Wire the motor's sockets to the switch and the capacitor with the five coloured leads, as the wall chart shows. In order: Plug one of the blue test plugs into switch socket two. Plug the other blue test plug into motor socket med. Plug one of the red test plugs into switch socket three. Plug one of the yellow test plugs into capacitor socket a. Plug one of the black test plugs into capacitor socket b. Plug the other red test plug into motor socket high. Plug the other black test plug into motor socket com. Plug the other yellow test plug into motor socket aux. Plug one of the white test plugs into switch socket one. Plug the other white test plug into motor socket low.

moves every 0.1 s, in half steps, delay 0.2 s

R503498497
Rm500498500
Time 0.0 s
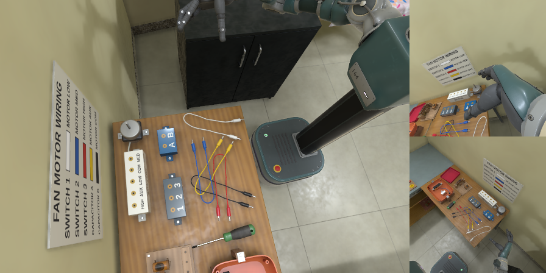C570 R506635376479545414402490519096t515488623i521606624m504606625r487607622l472604602e583675454

Ri498500500m500481499r500489501l500498501
Ri496500500m500456485r500458494l502476507
Ri495500500m502445462r502437467l506446496
Rm502459456r503450448l507439468
Ri498500500m502483469l505462455
Rl501489465
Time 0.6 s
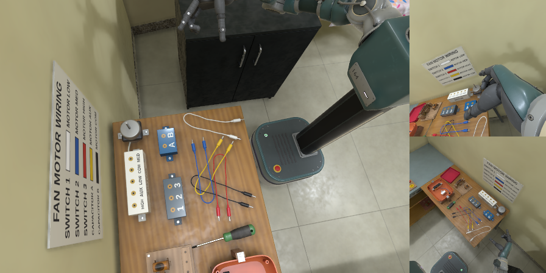C570 R506635375479545413402490519076t515488623i517605624m505552599r488550602l476562605e583675454

Rm500499494l500500486
Rm500500496r500500495l501500495
R503496497l501501496
R503486497r500501497l500501497e501488501
R503474500e504476502
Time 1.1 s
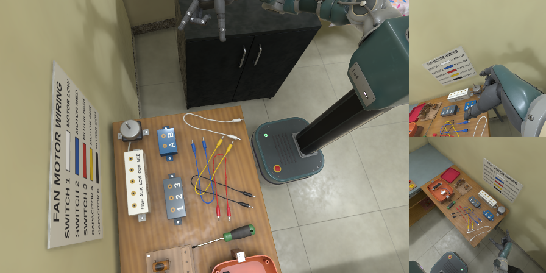C570 R506635375479545413402490519072t515488623i515605624m506544575r490540568l479538562e583675454

R503462500e504464502
R503454497e501456501
R503446497e496450501
R503450497e499454501
R503454497e500456500
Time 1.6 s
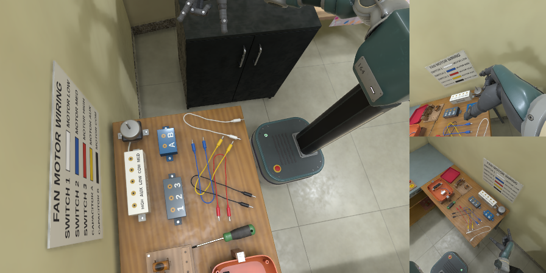C570 R506626375479545413402490519072t515488623i515605624m506544575r490540566l479539560e582667454

R503456497e501458501
R503458497e501460501
R503458500e501462501
R503460500e503462500
R503458497e503460500
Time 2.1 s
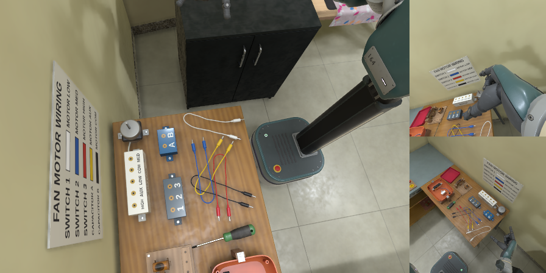C570 R506613376479545413402490519072t515488623i515605624m506544575r490540566l479539560e582653454

R503454497e501456501
R503456497e501458501
R503460497e504460502
R503458497e504460502
R503454497e501458501
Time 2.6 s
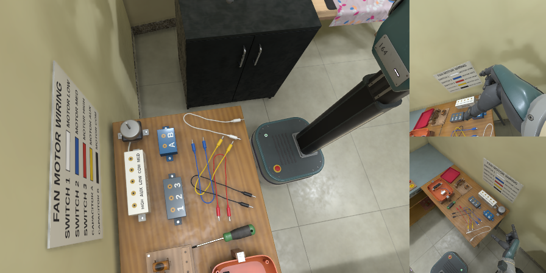C570 R506603376479545413402490519072t515488623i515605624m506544575r490540566l479539560e582644454

R504456499e501458501
R504464499e506462503
R503474497e510470502
R503486497
hold
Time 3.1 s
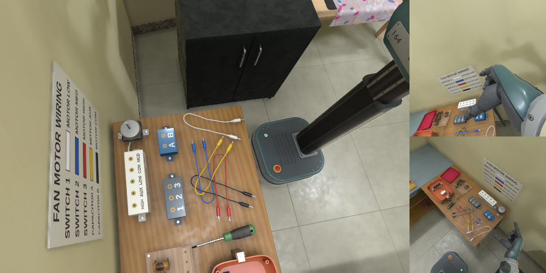C570 R506592376479545413402490519072t515488623i515605624m506544575r490540566l479539560e582633454

hold
hold
hold
B501500502
B507501509
B516502522
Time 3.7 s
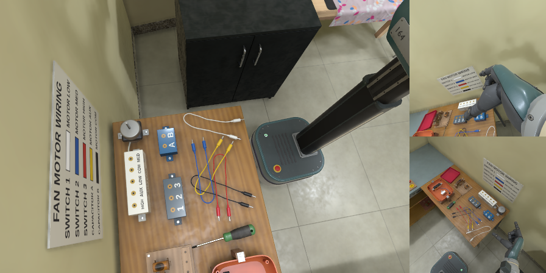C570 R506591376479545413402490519072t515488623i515605624m506544575r490540566l479539560e583631454

B527503537
B536505550
B542506559
B546507565
B548508568
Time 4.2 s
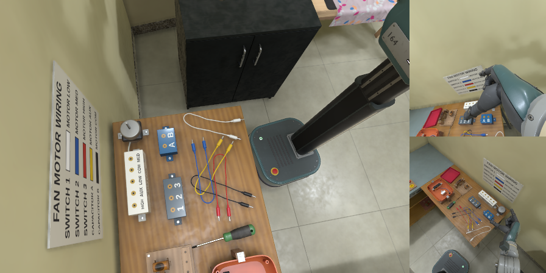C570 R494591353489545412401490507072t515488623i515605624m506544575r490540566l479539560e556631437

B548508568
B545507564
B540506557
B534505547
B525504536
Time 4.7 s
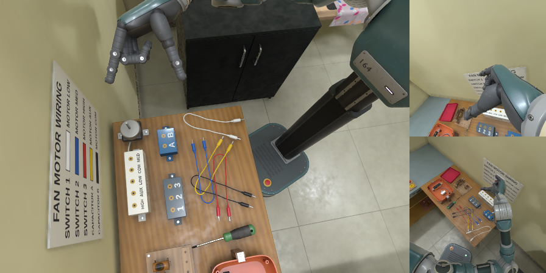C570 R478592306509545411402490485072t515488623i515606624m506544575r490540566l479539560e524631407

B515502522
hold
hold
hold
hold
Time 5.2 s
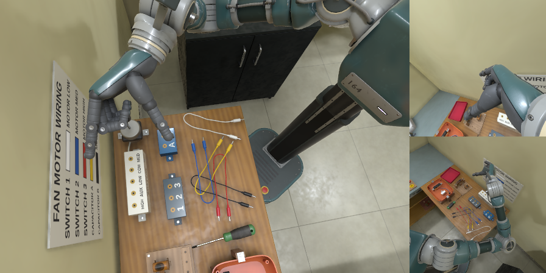C570 R475591282520546413404490473072t515488623i515606624m506544575r490540566l479539560e509631387

hold
hold
hold
hold
hold
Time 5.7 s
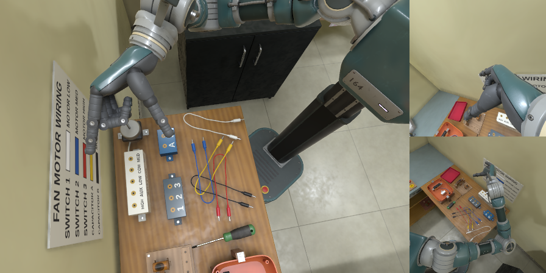C570 R475591283519545413404490474072t515488623i515606624m506544575r490540566l479539560e509631387

hold
hold
R506498497
R512498495497496497500
R519496491495492494500e501500504
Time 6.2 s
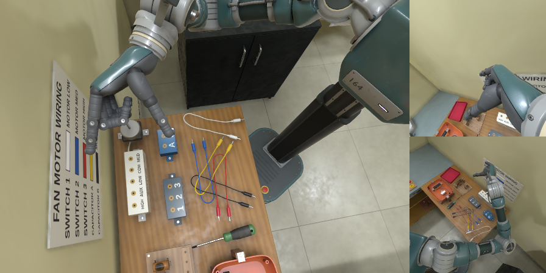C570 R475591283519545413404490474072t515488623i515606624m506544575r490540566l479539560e509631387

R523496487492490491500e501498504
R530494483491488490500e501498504
R536492480486484485500e501500504
R543488479484482482500e503500506
R548486478483480478500e503500506
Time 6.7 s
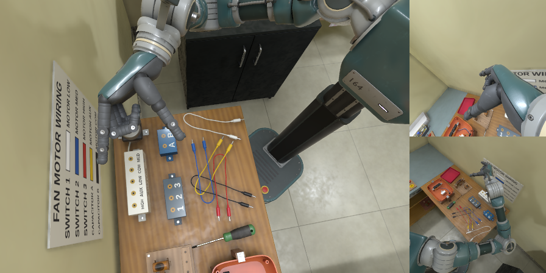C570 R481590280530538412406495466072t515488623i515606624m506544575r490540566l479539560e509631387

R552482480480478472500e503498506
R553478481479476468500e501500507
R553474484476476462500e503500506
R549470488475478458500e503500506
R543466490474478454500e502500509
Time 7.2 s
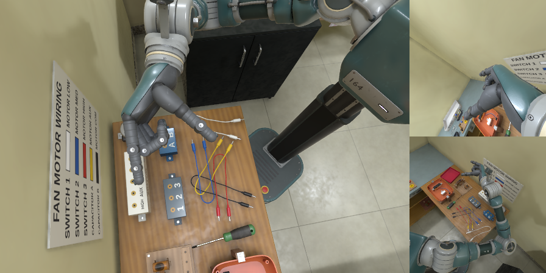C570 R495584274555507417417511446072t515488623i515606624m506544575r490540566l479539560e509631389

R536464494471478448500e503500506
R524460497471480442500e503500506
R511462500474482437500e503500506
R496466501475486431500e503500506
R480474502476488424500e504502507
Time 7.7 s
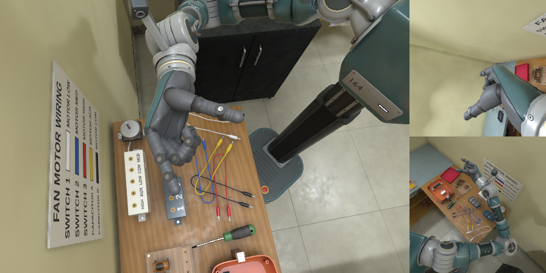C570 R503573273562463431437529428072t515488623i515606624m506544575r490540566l479539560e509630390

R463484501479492421500e504502504
R449498501484496417500e505502506
R436516499487500412500e505504506
R428538496490502409500e504502507
R424562494495506409500
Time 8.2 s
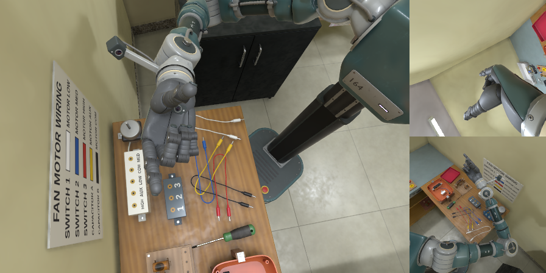C570 R491568274521418446471547417072t515488623i515606624m506544575r490540566l479539560e510629392

R424586494501510407500
R431608496505512405500e504500507
R442630499511514406500e505502509
R457652501517516406500e503498506
R476664509522518409500e501496507
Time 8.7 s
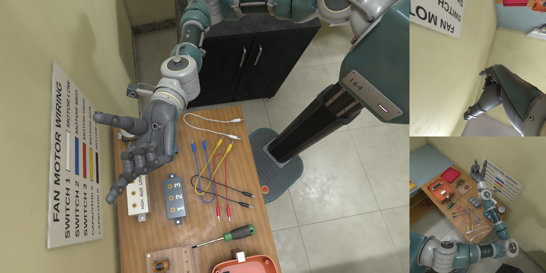C570 R468590273447432450509554416072t515488623i515606624m506544575r490540566l479539560e511629394

R491672517528520412500e501500501
R508676523533522415500e502504496
R529674528537520417500e500506492
R552666533540516420500e499508490
R573650541544512424500e499508490
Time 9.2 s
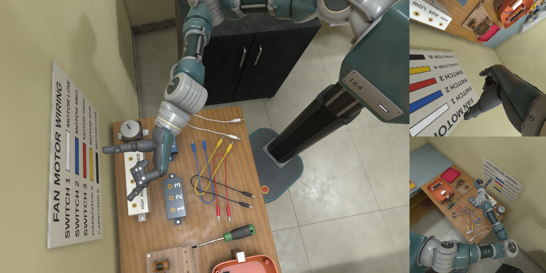C570 R463644279410514459542552425072t515488623i515606624m506544575r490540566l479539560e512630394

R590632548544508427500e500508492
R601612551543504431500e500508492
R607592554541500435500e500508492
R607570554541496441500
R604552554538494444500
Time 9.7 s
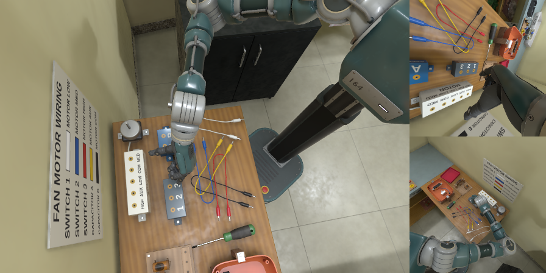C570 R484678291435573480567543439072t515488623i515606624m506544575r490540566l479539560e512632392

R600536552536492448500
R591520549532492452500
R582508544529490457500
R572502543527490461500
R562496538523490466500
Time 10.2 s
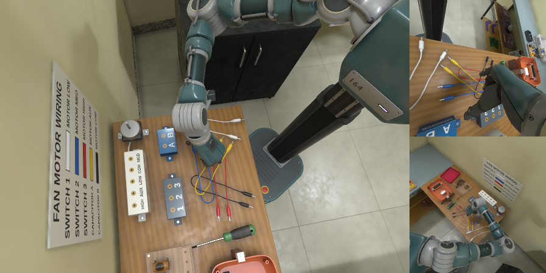C570 R514690307481598508588520457072t515488623i515606624m506544575r490540566l479539560e512635390

R551492532518492470500
R541492524515492475500
R533492521512494481500
R525492515509494486500
R518494511506496492500
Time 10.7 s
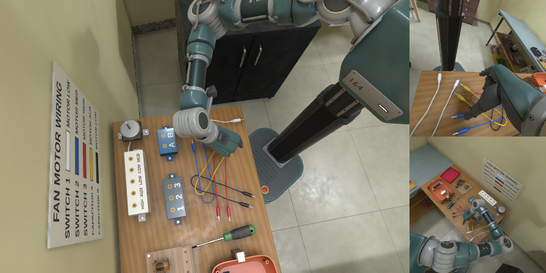C570 R527689315504597522594504465072t515488623i515606624m506544575r490540566l479539560e513636389

hold
R504498502501500499500
hold
hold
hold
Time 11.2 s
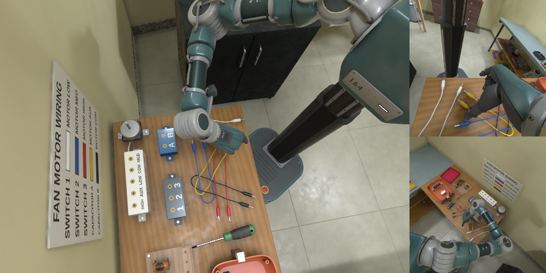C570 R530688317509596526595500467072t515488623i515606624m506544575r490540566l479539560e513637388

hold
R504500499
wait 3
R494498500499500501500t500505501i500496501
R482498498496498504500t500510502i500490502
R460498498493498507500t500511501i500488501
R441500498491496511500t500511500i500487496
R421502494494492511500t500510494i500489491
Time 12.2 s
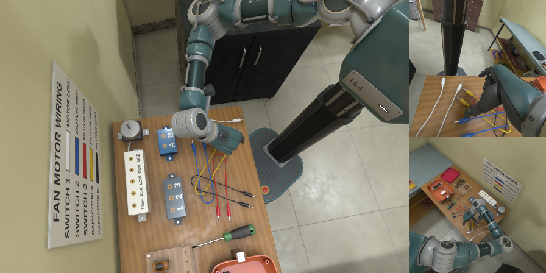C570 R527688317507597524595501468061t515495625i515598626m506544575r490540566l479539560e513637388

R408508492498490510500t500511488i500488484
R408518492507484505500t501512483i501489486
R417526492517480501500t501510487i501490492e476496427
R437534490524478497500t501511493i501490498e473490411
R455540490529478493500t500510498i501489500e476486403
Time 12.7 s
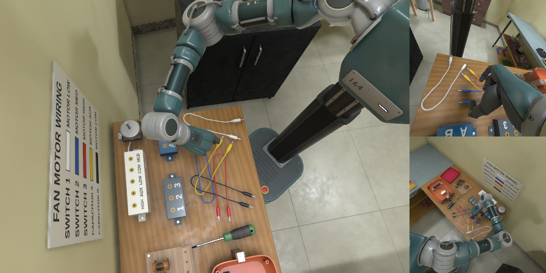C570 R504691316499597524597506478031t516514611i516577609m506544575r490540566l479539560e509635382

R475546493530478491500t501511499i501495499e486492405
R490548495527480491500t500505500i500499499e495498409
R499546499521484494500t500501498i501495497m500500498r500500498l500500499e505502425
R501540499514490498500t500496500i500498501m500500499r500500499l501500500e509506442
R503530500507494499500t500501500i500498501m500500501
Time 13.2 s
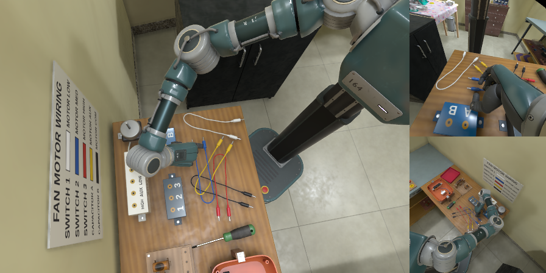C570 R495703315500588547600501497013t517527607i517567607m506544574r490540566l479539559e505633358

R504518499t501503501m500500501r500500501l500500501
R503508500
Rt501507497i502492496m500500498r500500499l500500499
Rt500501500i500499500m500500501r499500500l501500500
Ri500501501m500500501
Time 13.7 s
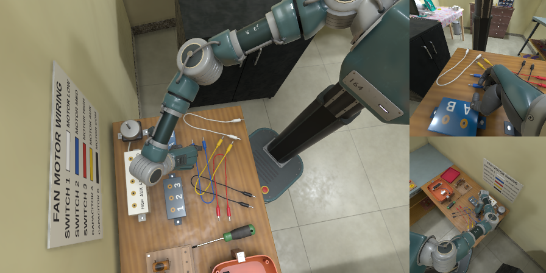C570 R495708315499586551600500501010t518529607i518565608m506543574r490540566l479539560e506635349

Ri499504502r500500501l500500501
hold
R506500500
R511500500500506500500
R520502501500512500500
R532506503500518500500
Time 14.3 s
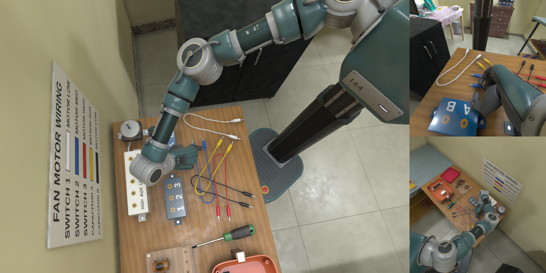C570 R495708315499586551600500501009t518529607i518564608m506543574r490540566l479539560e506635349

R538512503500522500500
R530524503500518500500
R517536501
R510536499500502500500
R504530499
